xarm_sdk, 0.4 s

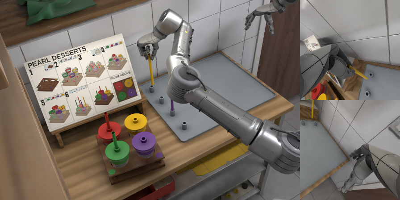R 675 -274 246, 0 0 -100, 94 34 0, 104, tips 9 -10 133, 25 112 135, 6 113 135, -11 113 131. L 838 254 240, 1 1 -100, -76 -65 -1, 1, tips 16 -38 134, 17 -61 136, 7 -49 68, -11 -46 61. Base. Camera -227 864 1112, 64 -36 -68, -55 -83 -8
right.set_servo_cartesian([674.8, -273.8, 245.6, -179.9, -0.2, 110.0])
right.set_gripper_position(850)
right.move_thumb(8.8, -10.0, 133.1)
right.move_index(24.9, 112.2, 134.9)
right.move_middle(6.5, 112.7, 135.3)
right.move_ring(-11.3, 113.1, 131.3)
left.set_servo_cartesian([837.6, 254.4, 240.3, -179.4, -0.1, -49.4])
left.set_gripper_position(7)
left.move_thumb(16.4, -37.6, 134.3)
left.move_index(17.2, -60.7, 136.0)
left.move_middle(7.1, -48.7, 67.8)
left.move_ring(-10.7, -46.4, 60.5)
base.move(0.0, 0.0, 0.0)

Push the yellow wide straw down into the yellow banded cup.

right.set_servo_cartesian([674.3, -272.8, 246.4, -179.9, 0.0, 110.0])
right.move_ring(-11.4, 113.0, 131.4)
left.set_servo_cartesian([744.8, 294.7, 261.2, -179.9, 0.1, -49.4])
left.set_gripper_position(0)
left.move_thumb(16.4, -47.5, 131.3)
left.move_index(18.4, -51.6, 133.0)
left.move_middle(7.1, -48.7, 67.6)
left.move_ring(-10.7, -46.5, 60.6)
base.move(0.0, 0.1, 0.0)
